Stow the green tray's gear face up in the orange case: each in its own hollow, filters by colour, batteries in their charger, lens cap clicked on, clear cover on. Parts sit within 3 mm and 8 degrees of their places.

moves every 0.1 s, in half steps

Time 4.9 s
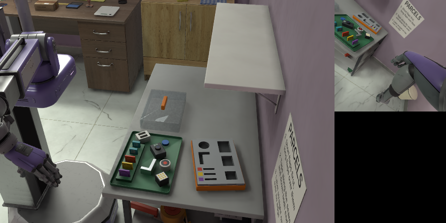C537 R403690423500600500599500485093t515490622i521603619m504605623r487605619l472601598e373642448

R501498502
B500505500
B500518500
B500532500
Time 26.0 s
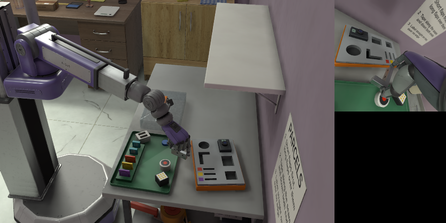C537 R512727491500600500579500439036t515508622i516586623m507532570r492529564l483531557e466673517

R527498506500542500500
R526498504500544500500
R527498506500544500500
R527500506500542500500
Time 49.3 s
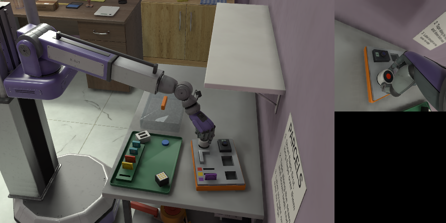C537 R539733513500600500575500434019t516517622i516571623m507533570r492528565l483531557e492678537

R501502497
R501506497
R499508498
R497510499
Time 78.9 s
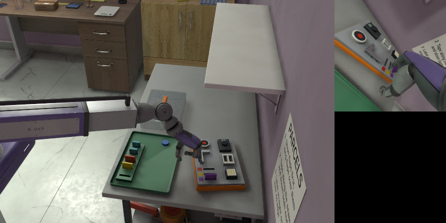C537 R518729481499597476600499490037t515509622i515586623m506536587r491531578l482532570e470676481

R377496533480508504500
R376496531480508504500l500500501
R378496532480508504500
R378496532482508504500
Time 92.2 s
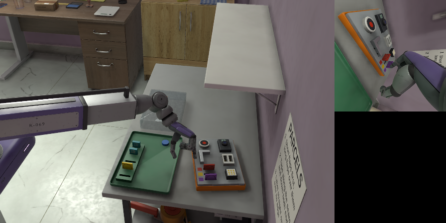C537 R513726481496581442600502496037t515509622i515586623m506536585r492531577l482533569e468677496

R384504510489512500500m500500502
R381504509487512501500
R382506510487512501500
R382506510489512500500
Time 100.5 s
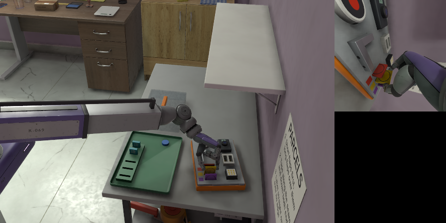C537 R541734473502572431600500503018t510519621i515571623m507533570r492529564l483531557e490689495

R499514498
R497516497t509520495
R497514497
R499496498t512518496
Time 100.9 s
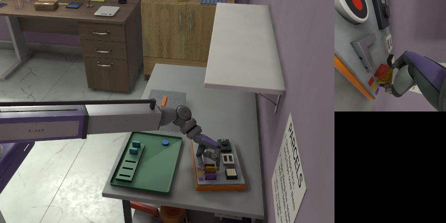C537 R541735473502572431600501503016t508521620i514573623m507533570r492529564l483531557e490690495

hold
hold
hold
hold
hold
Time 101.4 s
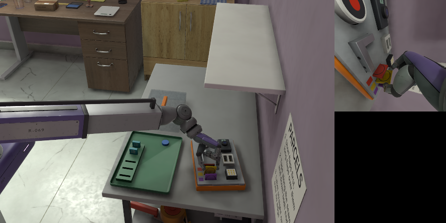C537 R541734473501572431600501503017t511519621i515571623m507533570r492529564l483531557e490689495

R497492497
R497482497t510520496
R498482496
hold
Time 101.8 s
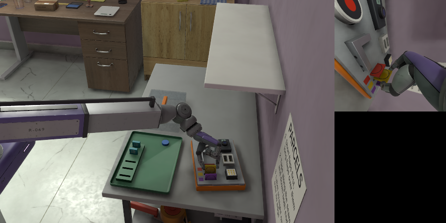C537 R541732473502572431600501503018t520519622i515571623m507533570r492529564l483531557e490687495

Rt499520495
hold
R497498499t497520495
hold
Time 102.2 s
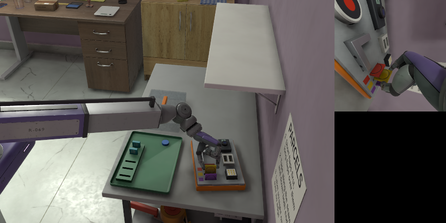C537 R541732473502572431600501503018t519519622i515571623m507533570r492529564l483531557e490687495

hold
R497496499492496501500
R497494499486492504500
R497494499484490503500
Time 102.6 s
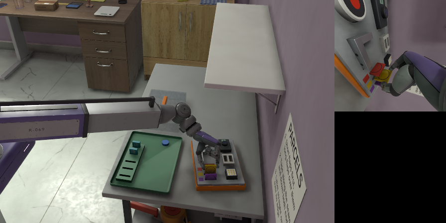C537 R541731473503569428600502505018t518519622i515571623m507533570r492529564l483531557e489688496

R497494497486492504500
R497496497490496502500t499520495i504477495
hold
hold
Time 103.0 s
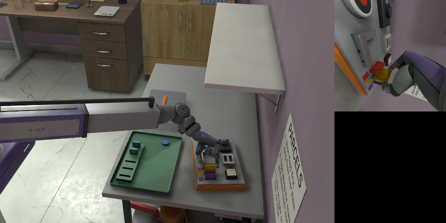C537 R541731473504564423600504509018t516519622i516571623m507533570r492529564l483531557e489689497

hold
hold
hold
hold
R499498498507502497500
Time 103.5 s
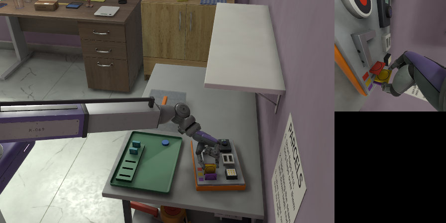C537 R541731473504564423600504508018t515519622i516571623m507533570r492529564l483531557e489689497

R499500498516508493500
R499504498520510491500
R499508498
R497510499
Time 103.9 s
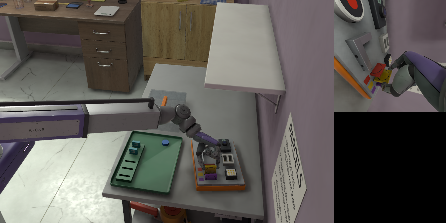C537 R541732473503571430600499504018t515519622i516571623m507533570r492529564l483531557e489688495

R497510499
R497510499
R499510498
R499510498
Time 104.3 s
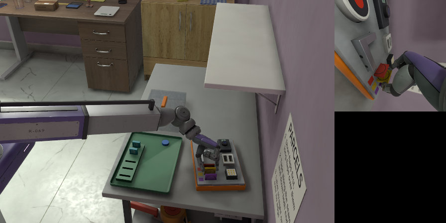C537 R541735473503571430600499504018t515519622i516571623m507533570r492529564l483531557e489690495

R499510498
R497510499
R497506499
hold
hold
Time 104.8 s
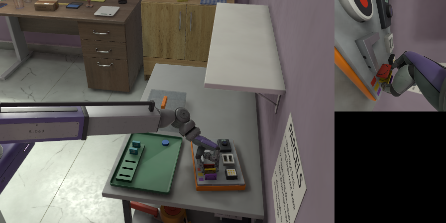C537 R541737473504571430600499504018t515519622i516571623m507533570r492529564l483531557e489692495

R499500498t502513497i501485497r500500499
R499498498t500503500i500496500r500500499l501500500
Rt500499500i500501500r499500500l500500499
R497496497r499500500l499500500
Ri500501500r499500500l500500501
Rt500499500i500501500r501500500l500500501
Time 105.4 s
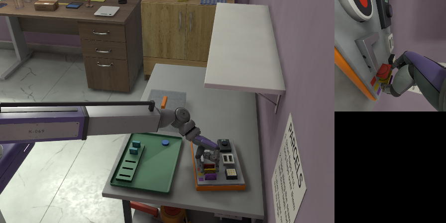C537 R541736473504571430600499504021t515517622i515573623m507533570r491529564l482531556e489692495

R499498498t500497500i500503500r501500500
R499494498t500494500i500508500m500501507r500500503l500500502
R499478498t500496500i500507500m500501506r499501506l501500505
R495462502t500499500m499501511l500500510
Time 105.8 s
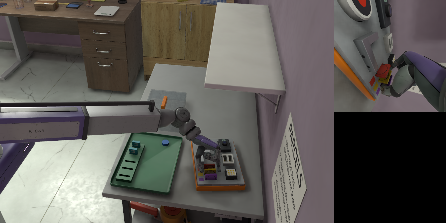C537 R541735473503571430600499504029t515512622i515580623m507533574r492529567l482531558e489691495

R472458515504504498500t500502500m499502511l501500508
R446464530506506499500m499501507r500502507l500501508
R419476544509508500500m500501504r500501507l500502506
R406488555509510500500m500501503r500501505
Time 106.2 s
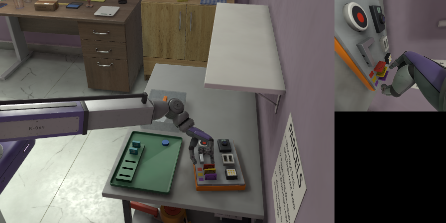C537 R532729478502574432600499501029t515514622i515581623m506534584r492531576l482531568e481684499

R397496559511512500500
R396498561512512501500m500501502
R398498560512510501500m500501501
R398498560512510501500l501500501
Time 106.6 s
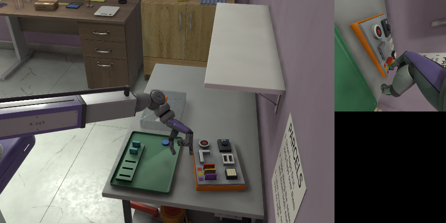C537 R514729489498578437600499494029t515514622i515581623m506535586r492531578l482532570e464682507

R395498559511510500500
R395498559511512500500
R398498560512512501500l500500501
R398500560512512501500
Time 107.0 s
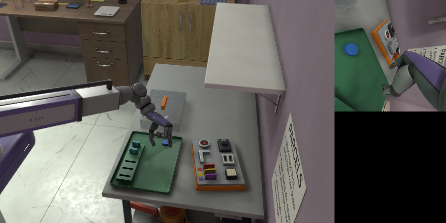C537 R494729501494582443599498488029t515514622i515581623m506536587r492531578l482532570e448680516

R398500560511510500500
R402500556511510500500
R417506550509508500500
R432514539
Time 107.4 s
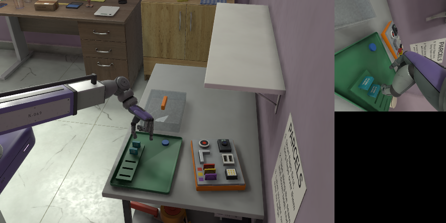C537 R473729514491586450598499480029t515514622i515581623m506536587r492531578l482532570e432679523

R457522526503502501500
R479526512
R495518502
hold
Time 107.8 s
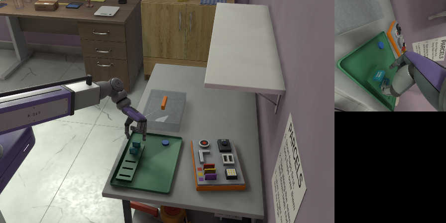C537 R467733517490587451598499480029t515514622i515581623m506536587r492531578l482532570e428682526

hold
R500514500500502500500t500501500i499502500
R500528500t500504500i499498500
R500534500500502500500
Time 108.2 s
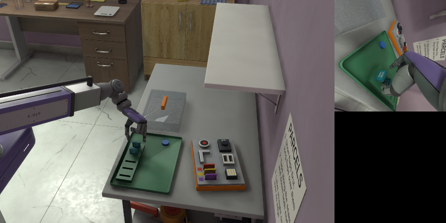C537 R467737518490587451598499479028t515515622i515582623m506536587r492531578l482532570e428685527

R499526498i500498500
R499516498
Rt500501500
Rt500496500i500499500
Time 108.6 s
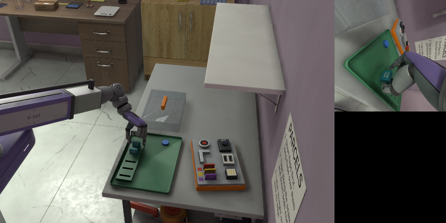C537 R467740518490586451598499478024t515518622i515579623m506536587r492531578l482532570e428688527

Ri500498500
hold
hold
Ri500499500
Ri500499500
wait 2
Ri500497500
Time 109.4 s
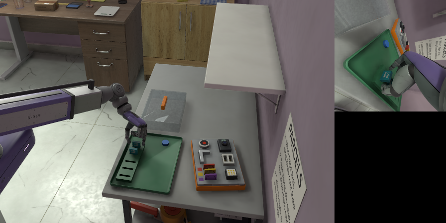C537 R467740518490587451598500478027t515514622i515577623m506536587r492531578l482532570e428688527

Ri500493500
Ri500492500
Ri500492500
Ri500492499
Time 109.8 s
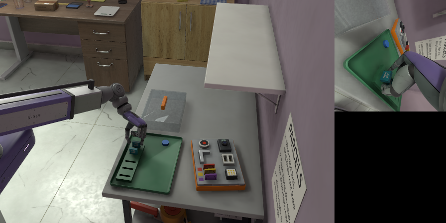C537 R467740518490587451598500478023t515514622i515568623m506536587r492531578l482532570e428688527

Ri500493499
Rt500503500i500496500
R497498499t501509499i501492499m500499498r500499498l501500498
Rt501515497i502486497m500498496r500499496l502499496
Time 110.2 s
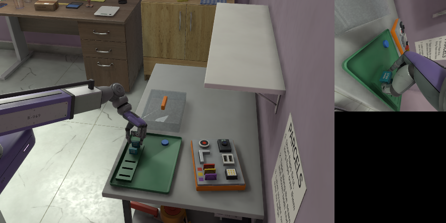C537 R467740518490587451598499478016t515519622i515564622m506536586r492531577l482532570e428688527

Rt501517496i503482495m500498496
Rm500498496r500499496l502499496
Rt501518496i503481495m500498496r500499496l502499496
Rm500498496r500499496
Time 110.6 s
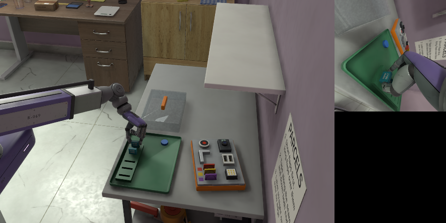C537 R467740518490587451598499478013t515520621i516563622m506533581r492530574l483531565e428688527

Rm500499496r500499496l501499496
Rm500499496r500499496l500500497
Ri503483495m501499496r500499496l500500497
Rm501499496r500499496l500500498
Rm500500496r500499496l500500498
hold
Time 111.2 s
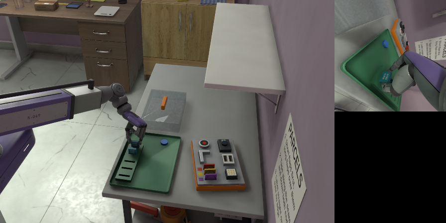C537 R467740518490587451598500478013t515519622i517562622m507532573r492528567l483530558e428688527

hold
R501480497t503529491i504474490m500501498r500501498l501501500
R504464498500496500500t504536487i505467486m500501498l501501500
R516458493500486500500t505536486i506466485r500501498l501501499
R535468489500476500500t505538485i507465484m500500499r500500497
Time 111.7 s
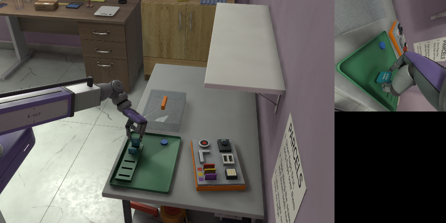C537 R468736518490587451598500480012t515520622i516561622m507533571r492529566l484531558e428684526

R552478484500468500500m500500499
R560484482500462500500
R565486478502460499500
R566488477502458499500
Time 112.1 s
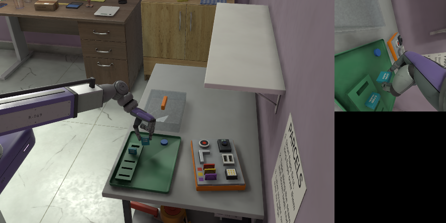C537 R480732514502587450600500506012t516520622i516562622m507533570r492528564l484531556e433681518

R568490476502458499500
R569490478499458498500
R569490478501458497500
R568490476501458497500
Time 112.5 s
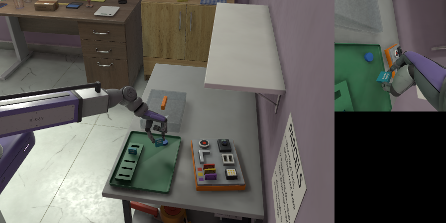C537 R494730510516586453594500533012t516520622i516562622m507533570r492528564l484531556e441679507

R567492475502458499500
R566492477500458500500
R566492477502458499500
R566492477502460499500
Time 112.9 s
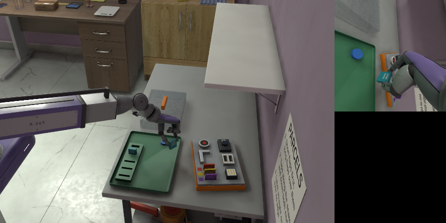C537 R508729506529587459581501558012t516520622i516562622m507533570r492528564l484531556e451678496

R568490476502460499500
R570490476502458499500
R570490476501458497500
R569490474499458498500
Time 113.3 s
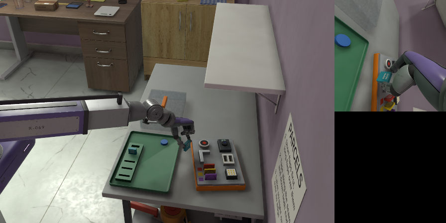C537 R520728503538587468565500576012t516520622i516562622m507533570r492528564l484531556e465677485

R567490475500458500500
R567490475502458499500
R568490476502458499500
R568490476502460499500
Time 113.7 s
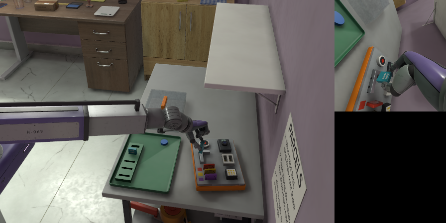C537 R536726498546587481538500592012t516520622i516562622m507533570r492528564l484531556e481676474

R568490476500460500500
R568490476499458498500
R566490477499458498500
R566492477502462499500
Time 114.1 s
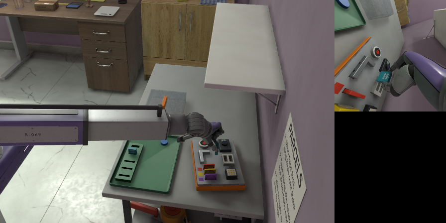C537 R550725495550587494511500599012t516520622i516562622m507533570r492528564l484531556e500676465

R563498479502472499500
R555504482500482500500
R537514486
R518522492
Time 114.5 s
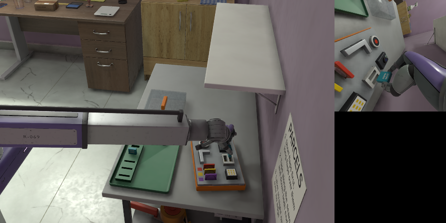C537 R560725492550587502497500600012t516520622i516562622m507533570r492528564l484531556e515677459

R505518496
hold
hold
hold
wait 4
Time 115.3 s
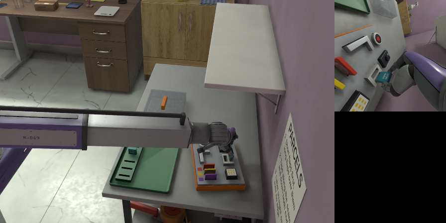C537 R562729491550587502497500600012t516520622i516562622m507533570r492528564l484531556e516679459

R499500498500502500500
R499504498
R499508498
R499508498
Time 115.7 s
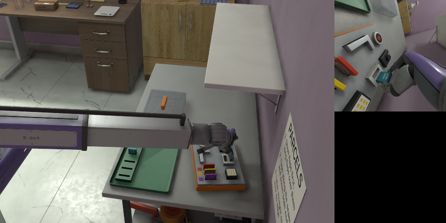C537 R562730491550587501498500600012t516520622i516562622m507533570r493528564l484531556e516680459

R499510498
R497510499
R497510499501500502500
R497512499
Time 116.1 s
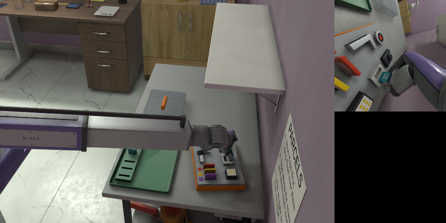C537 R562732491549587501498500600012t515520622i516562622m507533570r492528564l484531556e516682459

R499512498
R499514498
R497514499
R497514499
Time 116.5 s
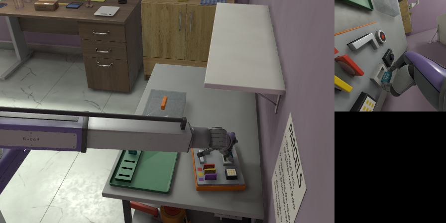C537 R562734491549587501498500600012t515520622i516562622m507533570r492528564l484531556e516684459

R497514499
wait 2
Rt507535487i507465485
R499504498t503518496i503482495r500500499
R499498498t501500500i500501500r500500499
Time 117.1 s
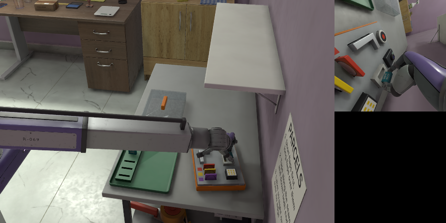C537 R562735491549587501498500600012t513521621i516562622m507533570r493528564l484531556e516685460

R499498498t500499500r499500500
Rr499500500
Rt500499500i500499500r500500499
Ri500501500r500500499
Rt500496500i499505501m500500502r500500501l500500502
